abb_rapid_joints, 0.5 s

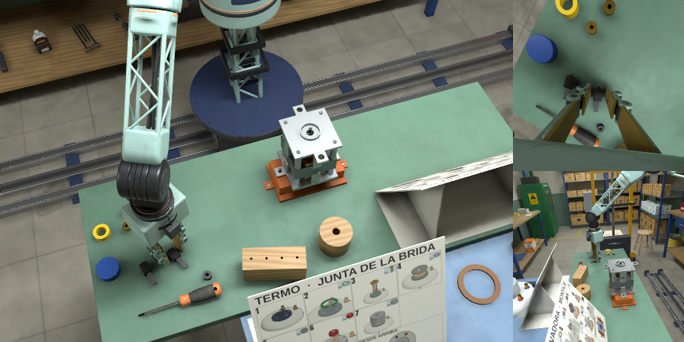R joints 27 67 65 0 47 -55, 918 -445 26, 0 -1 -100, -48 88 0, 38. Torso joints 235. Base. Camera 1534 -377 1286, -52 14 -85, 30 95 -3
MoveAbsJ [26.5,67.4,65.4,-0.4,47.2,-54.6], vmax, fine, tool0;
g_MoveTo 38.5;
Set_torso [234.7];
Set_base [0.0,0.0,0.0];

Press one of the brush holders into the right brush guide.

g_MoveTo 10.5;
Set_base [0.0,0.1,0.0];
